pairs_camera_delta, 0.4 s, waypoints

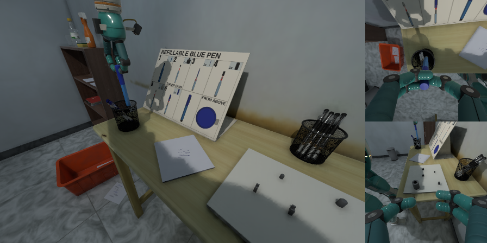R 386 128 55, -61 14 78, 70 -38 61, 34, tips 0 -26 129, 12 25 131, -12 25 131. L -195 -155 415, -9 81 58, 67 48 -57, 0, tips 0 11 130, 12 3 128, -12 -14 132. Base. Head 43 32. Camera 297, 0 -85 -52

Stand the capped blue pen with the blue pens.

R: position x=+0 y=+0 z=+0 grip=-1 thumb thumb_x=+0 thumb_y=+0 thumb_z=+0 index index_x=+0 index_y=+0 index_z=+0 middle middle_x=+0 middle_y=+0 middle_z=+0 | L: position x=+2 y=+52 z=+22 rotation rx=+3.7 ry=-0.6 rz=+0.9 thumb thumb_x=+0 thumb_y=-6 thumb_z=-3 index index_x=+0 index_y=+1 index_z=-2 middle middle_x=+0 middle_y=+16 middle_z=-11 | head pan=-0.1 tilt=+0.0
